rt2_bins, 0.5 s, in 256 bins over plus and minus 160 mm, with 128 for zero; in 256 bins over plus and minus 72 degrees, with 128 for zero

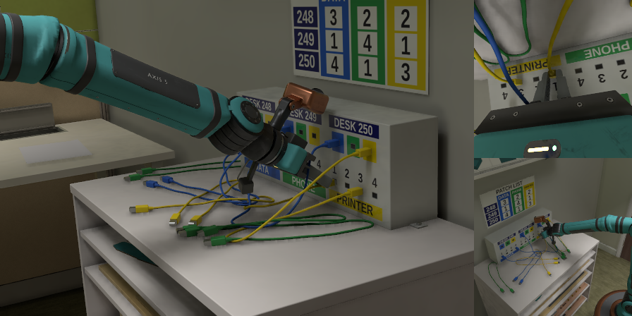R 837 -122 63, 77 -24 -59, 30 96 0, 14. Camera -193 -963 436, 67 70 -24, 71 -70 -6

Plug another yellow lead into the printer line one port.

0 126 128 128 128 128 128 254
